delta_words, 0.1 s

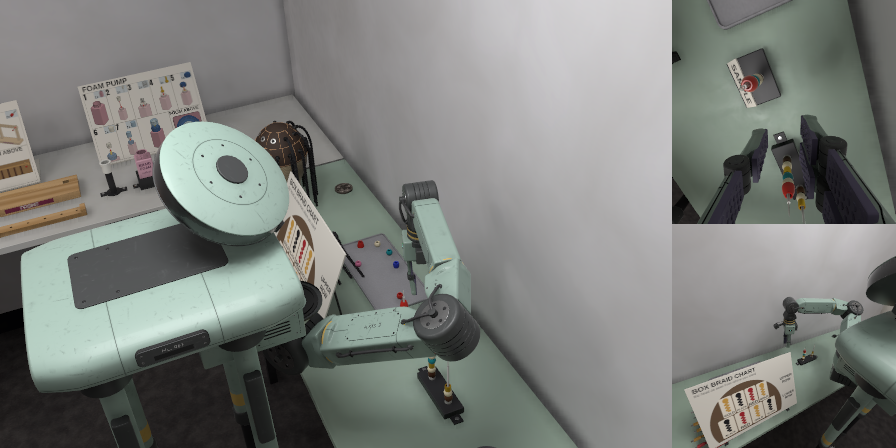R 104 1123 1338, 0 100 -1, 100 0 -1, 29. Base. Camera 2096, -5 57 82, 100 9 0

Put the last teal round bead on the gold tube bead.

R left 9 down 6 away 59 ccw 1
